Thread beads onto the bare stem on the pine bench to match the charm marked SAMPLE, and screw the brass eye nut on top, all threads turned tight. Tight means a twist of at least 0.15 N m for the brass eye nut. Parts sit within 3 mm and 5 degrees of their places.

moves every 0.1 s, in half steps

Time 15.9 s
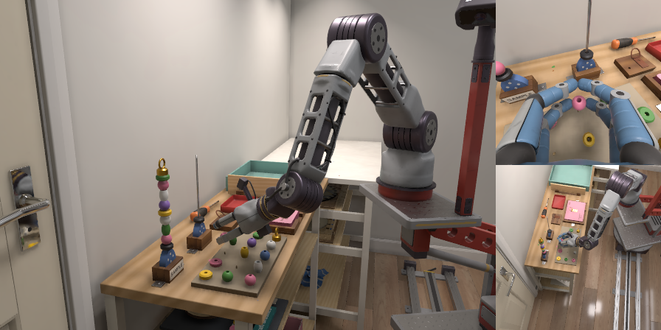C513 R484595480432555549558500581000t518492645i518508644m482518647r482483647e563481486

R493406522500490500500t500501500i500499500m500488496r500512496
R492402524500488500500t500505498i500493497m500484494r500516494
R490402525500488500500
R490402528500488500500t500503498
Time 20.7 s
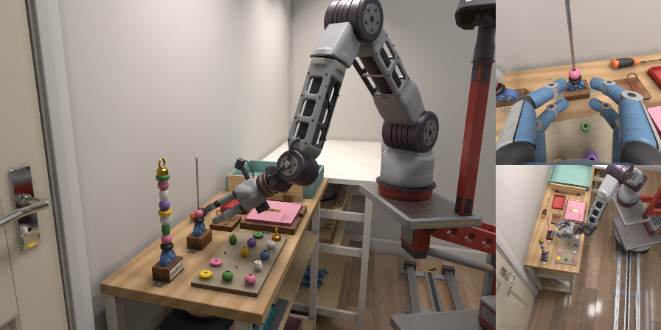C513 R481589493424554537544500590034t518476647i518525646m482525646r482475647e563472498

R540518494500532500500t500501500i500499500m500499500r500501500
R530516497501526499500
R520510498501516499500
R510504499i500499500
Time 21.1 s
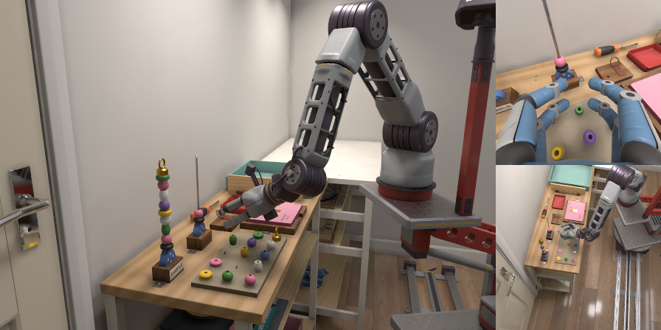C513 R489592493434554552562500578030t518477646i518523646m482523646r482477646e564475492

R503502497500502500500
R500500500
hold
hold
hold
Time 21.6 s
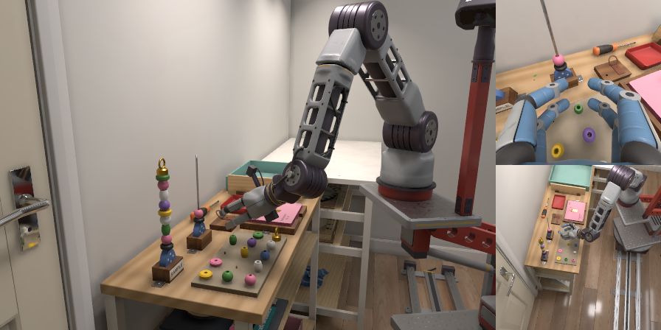C513 R490592493435554553563500578029t518477646i518522646m482523646r482477646e564476491

R497514503
R494530502
R494542502
R497544503
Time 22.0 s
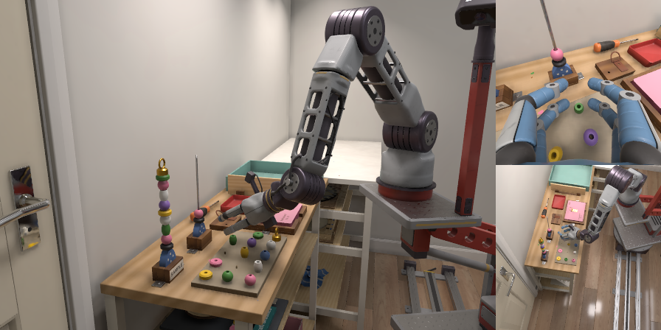C513 R489596493435554553563500578029t518477646i518522646m482523646r482477646e561480490

R499540501
R500532500t500501500i500499500m500499500r500501500
R500518500t500505500i500496500m500496500r500505500
R500506500t500508500i500492500m500492500r500508500
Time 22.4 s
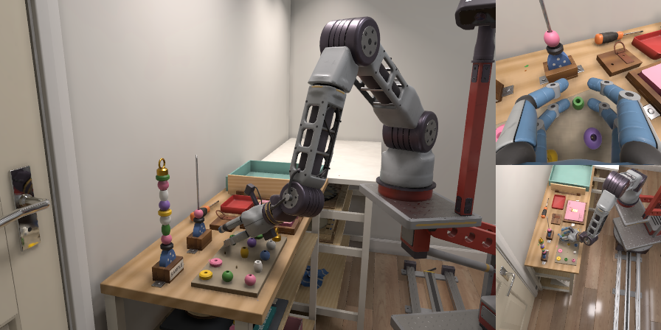C513 R489605493435554553563500578026t518479646i518521646m482522646r482479646e558485487

Rt500505500i500491500m500490500r500505500
Rt500505500i500496500m500496500r500505500
Rt500502500m500499500r500501500
Rt500503499i500497499m500495498r500506498
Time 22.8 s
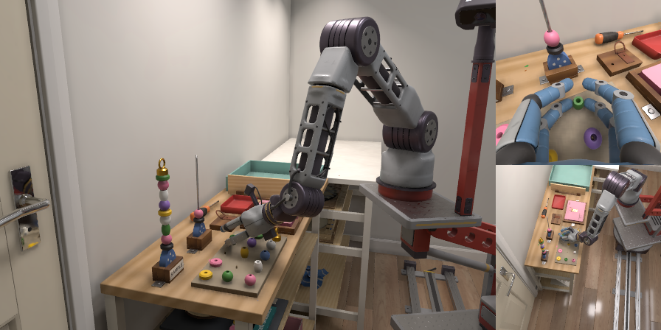C513 R489604493435554553563500578013t518485646i518514646m482516647r482483647e558484487

Rt500505498i500492497m500490496r500511496
R500498500t500507496i500489495m500487494r500514494
R500488500t500505497m500487495r500513495
R500472500t500503499
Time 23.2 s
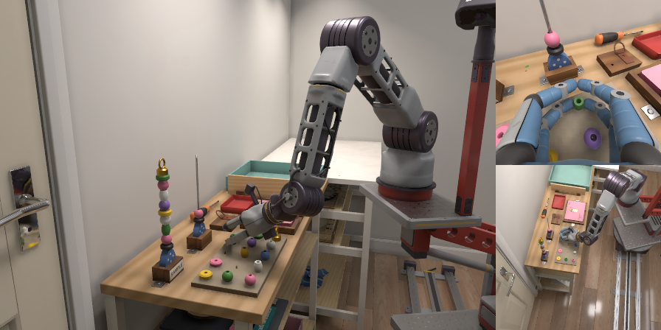C513 R489603493435554553563500578000t518492643i518506642m482515646r482485646e559484488

R497452500500498500500t500501500i500498499
R494434500500496500500t500495502i500506503m500496499r500504499
R491418502500492500500
R487408504500488500500t500498501i500503502m500494498r500506498
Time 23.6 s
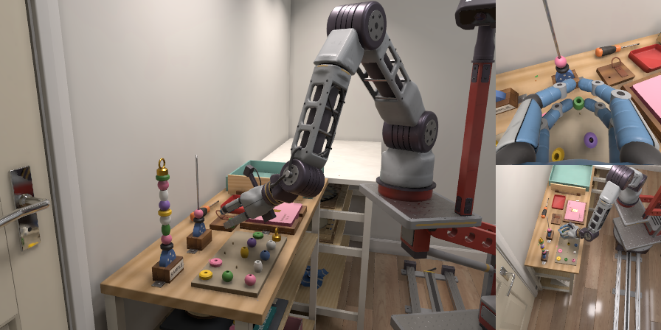C513 R487590493433554550560500580005t518488645i518509644m482516646r482484646e564474494

R484402503500486500500t500504499i500495498m500489496r500511496
R483400502500486500500t500506498i500493497m500487495r500513495
R483400502500486500500t500504498i500494497
R481400503500486500500
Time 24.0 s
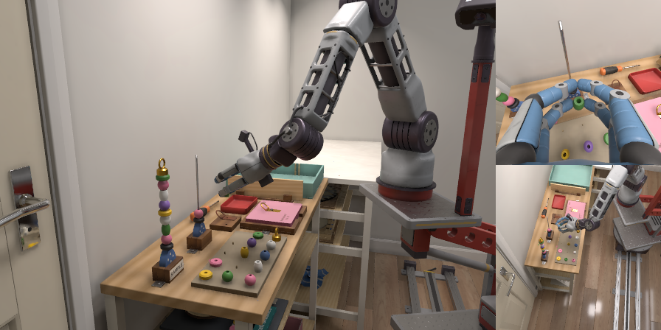C513 R484571493428555544552500585000t518492644i518506643m482515646r482485646e573460505

R476402506500486500500t500498501i500502501m500492497r500508497
R470404508500486500500t500495502i500506503m500496499r500504499
R462410512500486500500
R454414514500488500500t500501500i500500499m500491497r500509497
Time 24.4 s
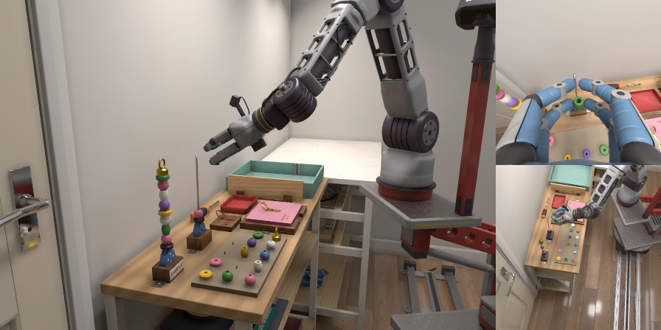C513 R477548495424555535542500591006t518488645i518510645m482516647r482484647e581452516

R445428519501490501500t500505498i500493497m500487495r500513495
R439446522501492501500
R448468520
R464484513i500498499
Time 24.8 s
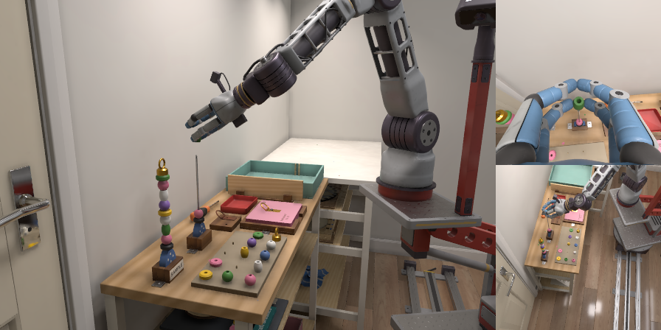C513 R466537498422555531537500593000t518492644i518505643m482515646r482485646e581450521

Rt500496502i500506503m500496499r500504499
R496500504i500506503
R500500500t500498501i500504501m500494498r500506498
Rt500503498i500496497m500489495r500511495
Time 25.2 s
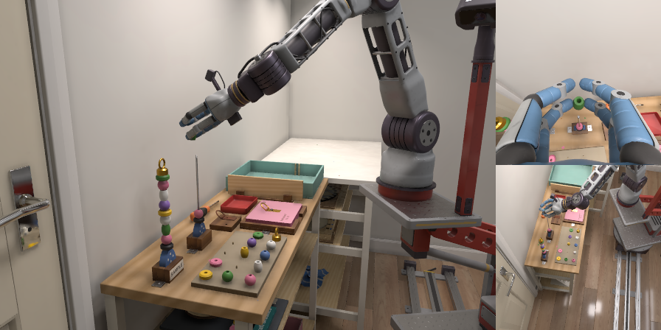C513 R463536500422554531537500593006t518488646i518510645m482516647r482484647e580450522

Rt500505497i500493496m500487494r500513494
Rt500504498m500487495r500513495
Ri500497499
hold
R500502500t500496502i500506503m500496499r500504499
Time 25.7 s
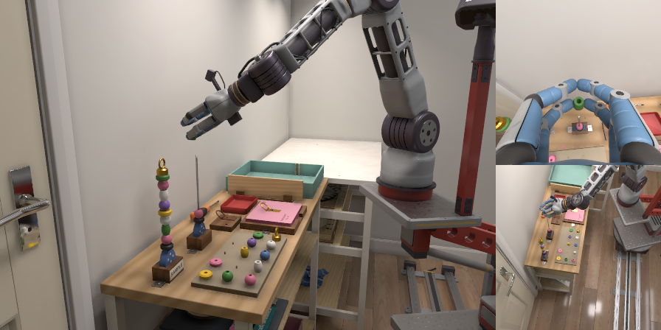C513 R463536500422554531537500593000t518492644i518505643m482515646r482485646e580451522

R504512499
R507522499t500498501i500503501m500494498r500506498
R510532496t500503499i500496498m500489496r500511496
R509540495t500505498i500493497m500487495r500513495
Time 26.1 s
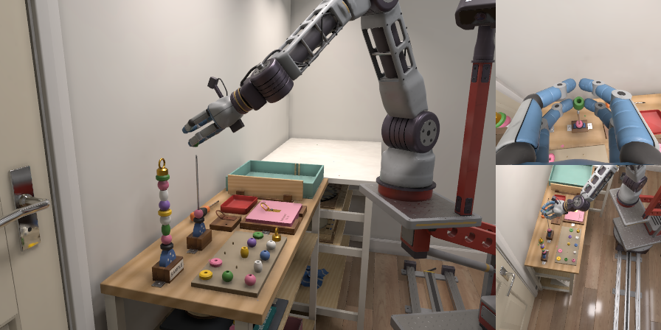C513 R465541499422554531537500593001t518490644i518508643m482516646r482485646e579451521

R506540498
R503536500t500502499
R501542499t500498500i500502501m500491497r500508497
R500556500t500495502i500506503m500496499r500504499
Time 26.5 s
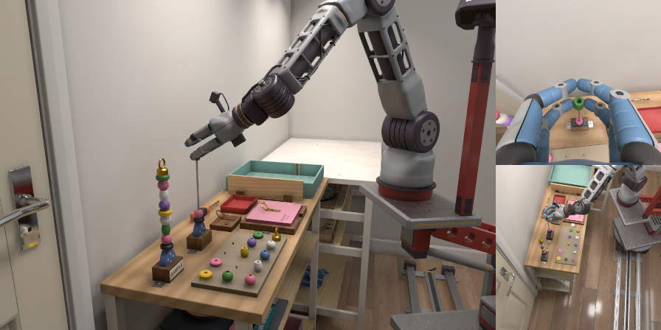C513 R466550499422554531537500593000t518491644i518506643m482515646r482485646e576454518

R500574500t500497501i500504501m500494498r500506498
R500586500t500502499i500497499m500489496r500511496
R499592499t500505498i500494497m500487495r500513495
R500592500
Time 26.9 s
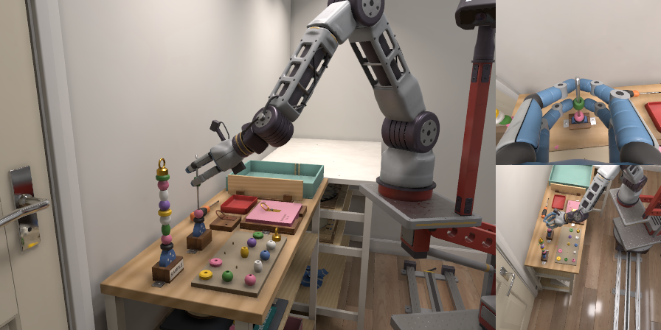C513 R465569499422554531537500593000t518492644i518506643m482515646r482485646e567461513

R500582500
R500564500
R500544500t500495502i500506503m500496499r500504499
R500526500
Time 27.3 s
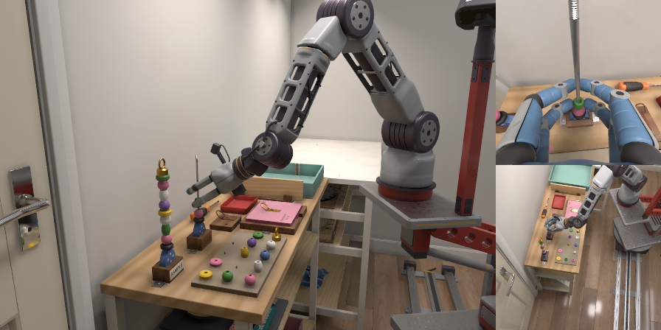C513 R465580499422554531537500593000t518491644i518506643m482515646r482484646e560468508

R500512500t500493502i500508502m500499499r500501499
R500504500t500491502i500511502m500504500r500496500
Rt500490501i500513501m500507500r500493500
Rt500492500i500510501m500508500r500493500
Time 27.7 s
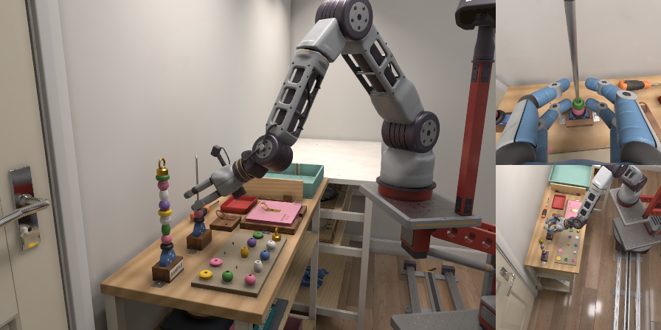C513 R465582499422554531537500593022t518480647i518518646m482519646r482481646e559469507

Rt500496500m500505500
hold
R501500499
R510500496
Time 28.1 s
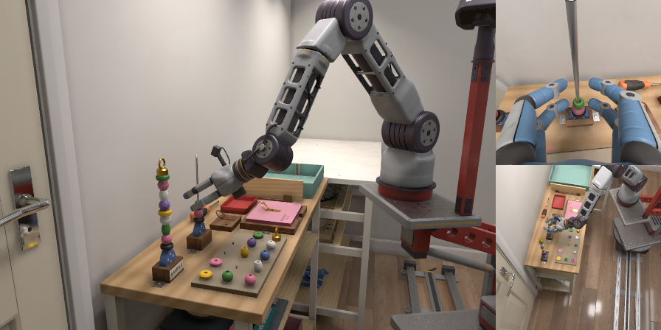C513 R466582499422554531537500593031t518476647i518524647m482524646r482476646e559469507

R523500490
R545500481
R564502475t500499500i500501500m500501500
R577508472500504500500
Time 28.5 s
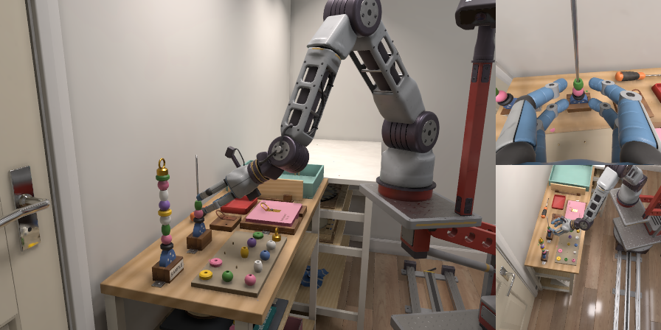C513 R475582495422554531536500593032t518476647i518524647m482524646r482476646e563467505

R584516474500508500500
R587522474500510500500
R586524477500512500500
R586526477499512499500
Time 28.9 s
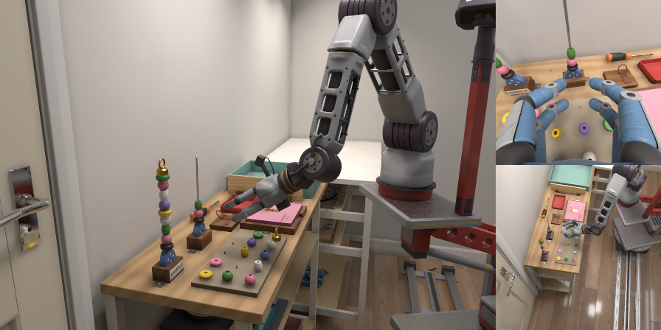C513 R495587490424554537544500590033t518475647i518524647m482525647r482476646e570467496

R584526476499512499500
R579524478501512499500
R571522480501512499500
R553516487
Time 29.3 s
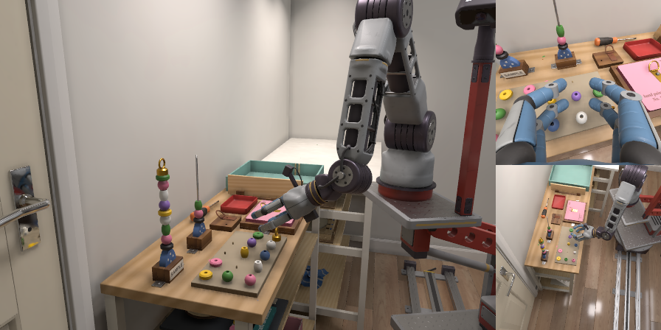C513 R510591486427554542550500587033t518475647i518525647m482525647r482476646e577469487

R532510493500506500500
R513504496
R503502497
hold
hold
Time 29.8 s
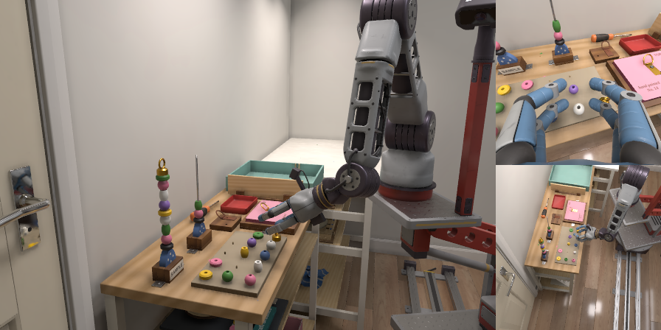C513 R515592485428554544552500585033t518475647i518525647m482525647r482476646e579470485

R499508501
R499518501
R496530501
R494538502
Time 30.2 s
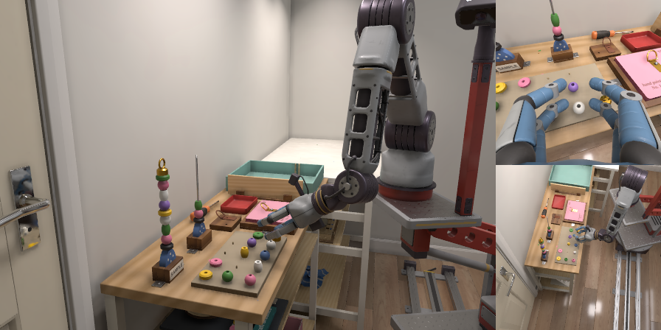C513 R514597485428554544552500585033t518475647i518525647m482525647r482476646e577473483

R497540503
R499534501
R500526500
R500520500t500502500i500498500m500498500r500501500
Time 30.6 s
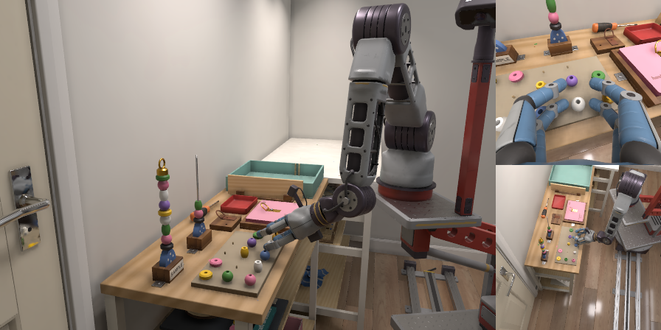C513 R514604485428554544553500585033t518475647i518524647m482525647r482476646e574479479

Rt500505500i500495500m500495500r500504500
Rt500508500i500492500m500492500r500508500
Rt500510500i500490500m500490500r500510500
Rt500505500i500495500m500495500r500504500
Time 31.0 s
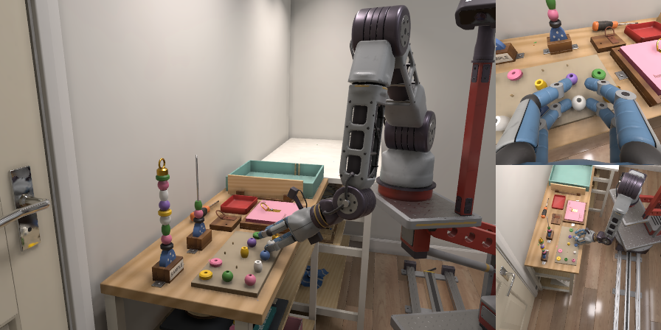C513 R514605485428554544552500585018t518483647i518517647m482519647r482481647e573480479

Rt500505500i500495500m500500499r500499500
R500502500t500502499i500497499m500494498r500505498
Rt500505497i500492496m500489496r500511496
R499498499t500507497i500489495m500485495r500516495
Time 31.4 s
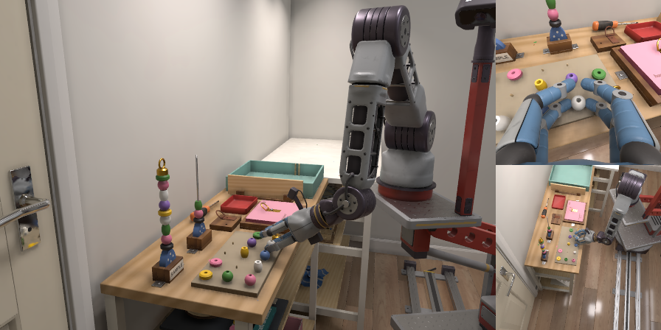C513 R514605485428554544552500585004t518490645i518510644m482517646r482482646e573480479

R500486500r500515495
R499472501t500503499i500495498
R491452502500498500500t500499500i500501501m500490497r500510497
R483436505t500496501i500506502m500494498r500505498
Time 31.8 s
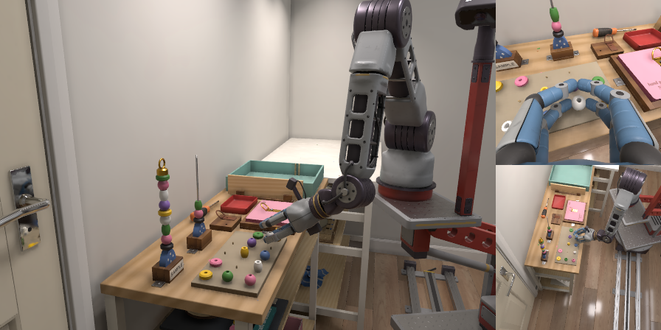C513 R512597486428554543552500586000t518492644i518506643m482518647r482483647e575475482

R470422508500496500500i500505502
R457416512500494500500t500501500i500499500m500489497r500510497
R450414513500492500500t500505498i500493497m500485495r500515495
R448414514500492500500
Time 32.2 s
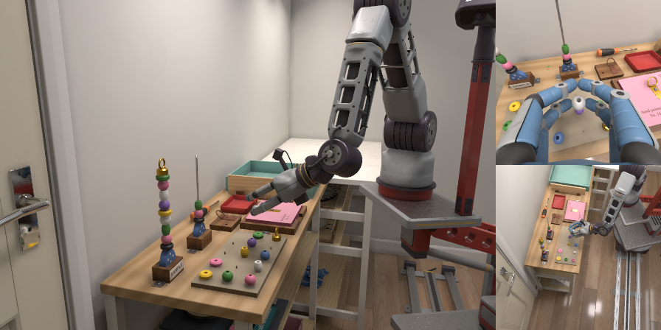C513 R503579488426555540548500588000t518492644i518506643m482517647r482482646e578463495

R448412514500492500500
R448412514500492500500t500499501i500501501m500490497r500510497
R448414514500492500500t500496501i500506502m500494498r500505498
R447416515500494500500t500496501i500505502
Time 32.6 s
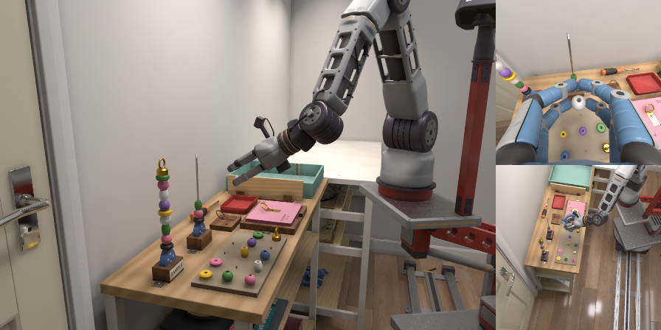C513 R492561491424555535542500591003t518490645i518509644m482518647r482482647e582454508

R444416515501494501500t500500499i500499500m500489497r500510497
R440420516501492501500t500505498i500493497m500485494r500515495
R435426520
R431432524500496500500
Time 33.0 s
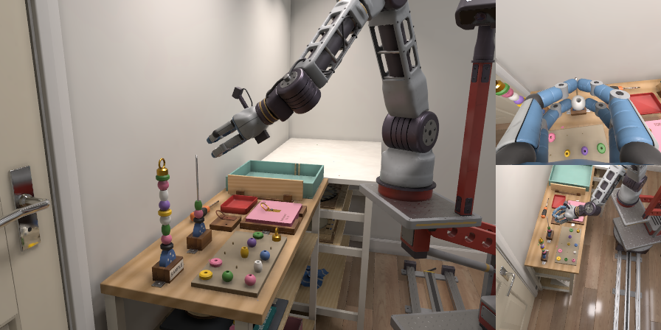C513 R478544494423555533539500592000t518492643i518506643m482517647r482482646e585450517

R426444525499494501500t500499501i500501501m500490497r500510497
R428456527t500496502i500506502m500495498r500506498
R444474521
R464488513t500501500i500500499m500490497r500511497
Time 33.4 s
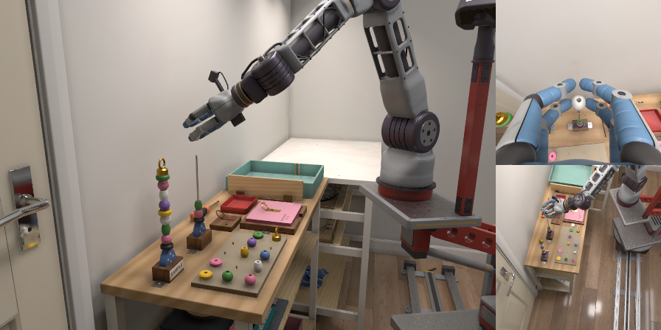C513 R465536499422555531537500593005t518489645i518510644m482518647r482482646e581450521

R484496506t500505498i500493497m500485494r500515495
hold
R500500500r500514495
Rt500499501i500501501m500490497r500510497
R500502500t500496501i500506502m500494498r500505498
